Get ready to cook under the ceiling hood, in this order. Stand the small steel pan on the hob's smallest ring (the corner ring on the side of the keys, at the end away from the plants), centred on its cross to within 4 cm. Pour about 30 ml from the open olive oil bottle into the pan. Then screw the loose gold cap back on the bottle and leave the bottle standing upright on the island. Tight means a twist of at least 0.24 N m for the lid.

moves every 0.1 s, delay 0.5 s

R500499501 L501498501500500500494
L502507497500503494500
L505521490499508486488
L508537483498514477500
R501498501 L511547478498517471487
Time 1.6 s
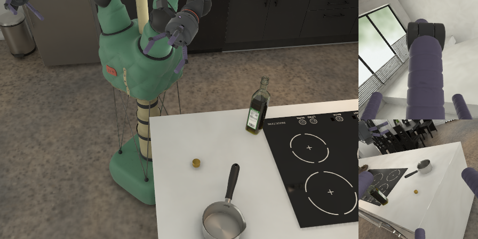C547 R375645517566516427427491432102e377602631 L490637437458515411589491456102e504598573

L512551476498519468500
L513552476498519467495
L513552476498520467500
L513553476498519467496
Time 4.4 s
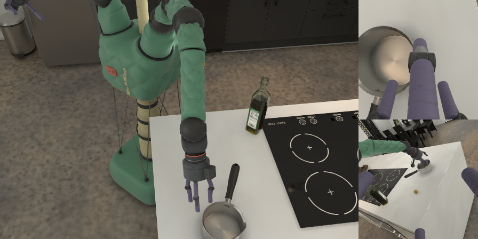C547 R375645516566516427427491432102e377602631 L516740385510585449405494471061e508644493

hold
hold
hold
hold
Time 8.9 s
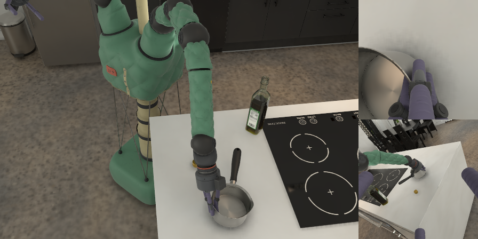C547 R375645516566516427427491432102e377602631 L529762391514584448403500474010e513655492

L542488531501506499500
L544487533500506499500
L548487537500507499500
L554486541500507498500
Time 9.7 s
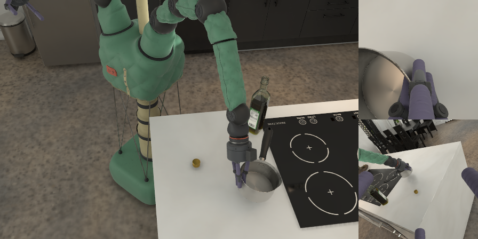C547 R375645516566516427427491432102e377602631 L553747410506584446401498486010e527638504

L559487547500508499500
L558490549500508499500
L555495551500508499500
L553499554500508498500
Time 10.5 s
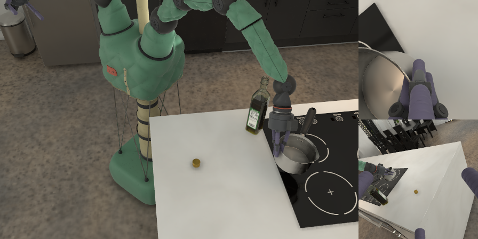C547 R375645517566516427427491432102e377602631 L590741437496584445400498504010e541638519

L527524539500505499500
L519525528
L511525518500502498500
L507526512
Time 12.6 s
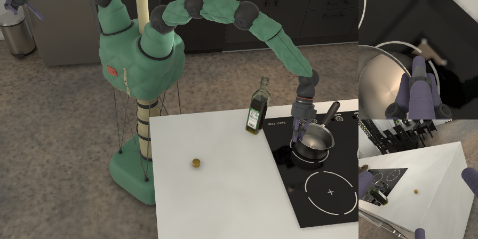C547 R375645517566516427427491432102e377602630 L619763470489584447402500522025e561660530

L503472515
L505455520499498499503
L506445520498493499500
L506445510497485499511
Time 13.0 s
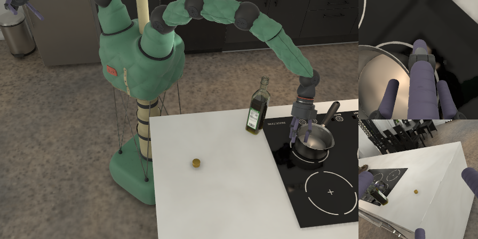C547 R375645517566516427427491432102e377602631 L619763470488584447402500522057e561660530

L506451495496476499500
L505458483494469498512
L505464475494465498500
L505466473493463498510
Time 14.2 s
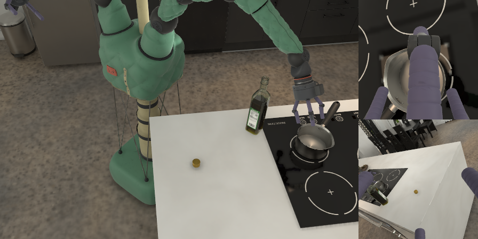C547 R375645517566516427427491432102e377602630 L623731464528577443409503459091e544632532

L499494496499492499500
L499493496499492499500
L498494496498492498500
L498494497498492498500
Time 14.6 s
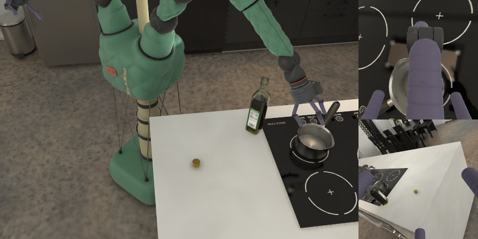C547 R375645516566516427427491432102e377602631 L624724458547573451426502433097e538626529

L497494497499489498503
L493491494498481497500
L488491492498472496504
L482492491498466494500
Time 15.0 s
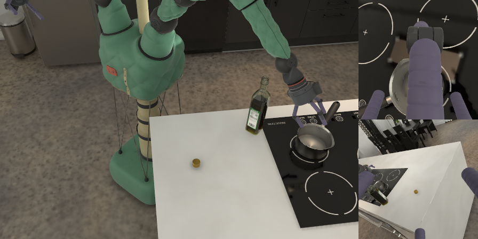C547 R375645517566516427427491432102e377602631 L623722456552572454432502426097e538624527

L478493492498464493500
L475495494498463491500
L473497496498462491500
L470500499499462490500
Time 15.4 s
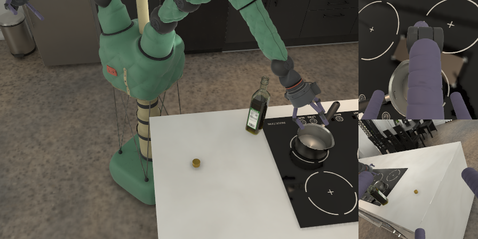C547 R375645517566516427427491432102e377602631 L623721454559569459442502419098e537622525

L467502502500463490500
L463507507501463489500
L459512513502464488500
L454520523503466488500
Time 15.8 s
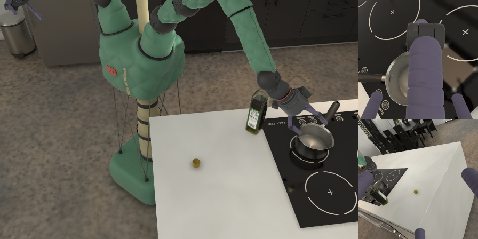C547 R375645516566516427427491432102e377602631 L617719451575564483476503403101e533624517

L451526531504469488500
L449531538506472489500
L449534542507474489500
L449535543507475490500
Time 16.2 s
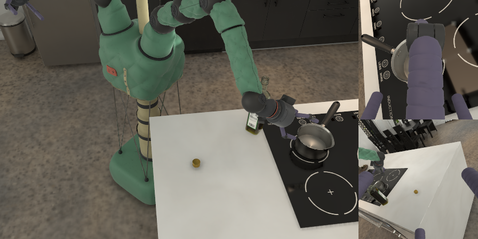C547 R375645517566516427427491432102e377602631 L607720451581556516517502402101e529633506

L452533541506477490500
L459528535505480492500
L468522528504484494500
L480513518503490496500
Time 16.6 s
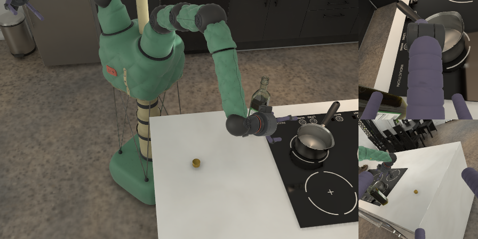C547 R375645517566516427427491432102e377602631 L592728459577545546551502414101e525645496

L490506510
hold
hold
hold
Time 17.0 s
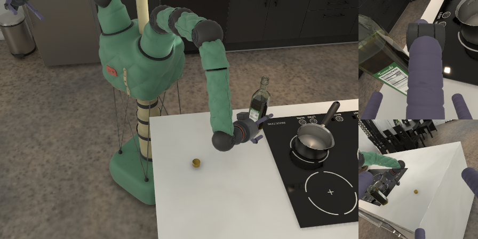C547 R375645517566516427427491432102e377602631 L576739471566533567571501430101e523655490

L508504515
L516509527
L524510537
L527506538
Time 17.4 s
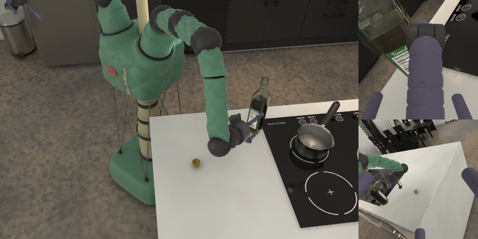C547 R375645517566516427427491432102e377602631 L571742475561529574577500436101e523659488

L527502536
L525499534
L521498530
L518498525
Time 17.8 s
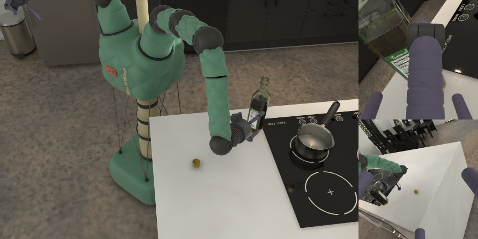C547 R375645516566516427427491432102e377602631 L574744480561529574577500436101e524659489

L512498517
L506498510
hold
L500498502500500500460
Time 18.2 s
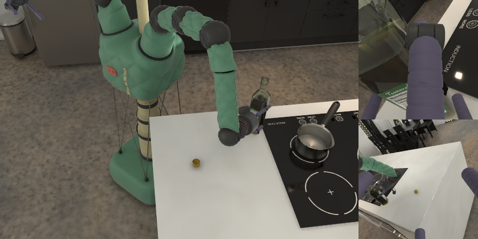C547 R375645517566516427427491432102e377602631 L582746491561529574577500436101e530656493

L500498501500500500460
L500498501500500500460
hold
hold
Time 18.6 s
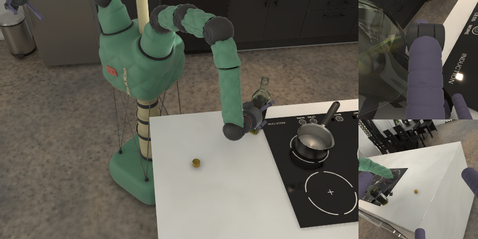C547 R375645517566516427427491432102e377602631 L586746496561529574577500436101e533655496

L500499502500500500460
L500499502500500500490
L500499502500500500490
L500499502500500500490
hold
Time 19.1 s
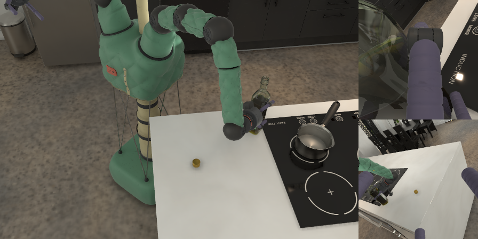C547 R375645517566516427427491432102e377602631 L586746496561529574577500436089e533654496

hold
hold
hold
hold
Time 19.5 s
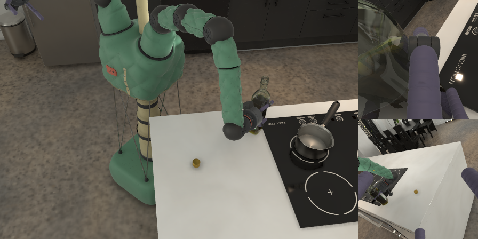C547 R375645517566516427427491432102e377602631 L586746496561529574577500436086e533654496

L503481503501501502500
L507465505503502503500
L518459508508505507500
L526465512512508510500
L533482515516510513500
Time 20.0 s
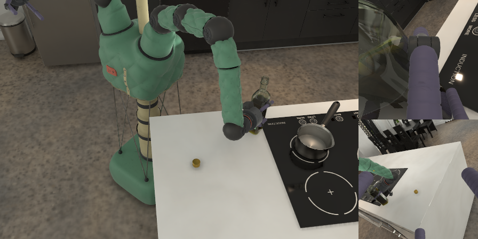C547 R375645517566516427427491432102e377602631 L586746496561529574577500436086e533654496

L537493516517511514500
L538501516517511514500
L538503516517512514500
L537503516517512515500
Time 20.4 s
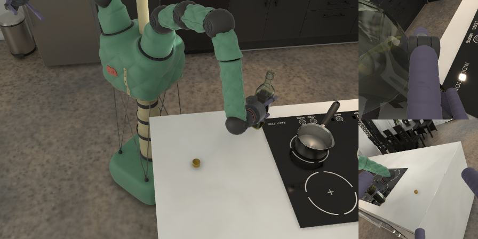C547 R375645516566516427427491432102e377602631 L589737497562528573575506434086e533649499

L536503516518512515500
L533504515518511515500
L529507513518509514500
L523509510519507514500
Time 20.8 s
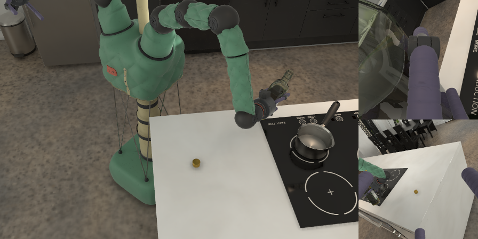C547 R376645516566516427427491432102e377602631 L601736502566525571564530429086e537648502

L518511508519505513500
L513511505519504513500
L509512504518503512500
L506512503518502512500
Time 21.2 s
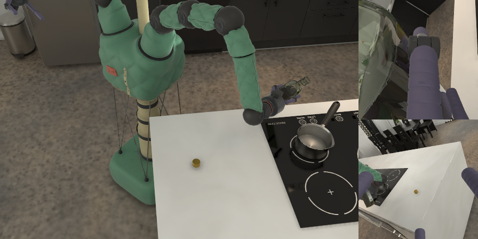C547 R375645517566516427427491432102e377602631 L613738507571522566548553430086e542650505

L503513503518501511500
L502514502518501511500
L501514501518501511500
L500514500518501511500
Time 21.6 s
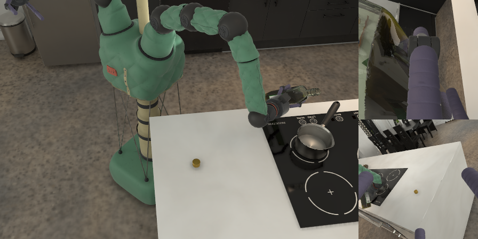C547 R375645516566516427427491432102e377602631 L619742509572519567535573442086e546656506

L500512500517500510500
L499509501513500507500
hold
hold
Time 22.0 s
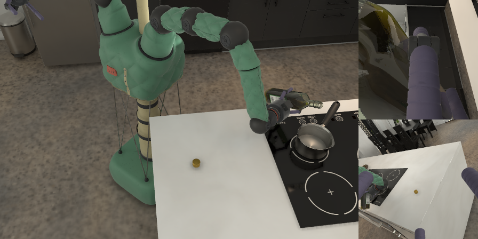C547 R375645517566516427427491432102e377602631 L620747509571514569524587457086e547664504

hold
hold
hold
hold
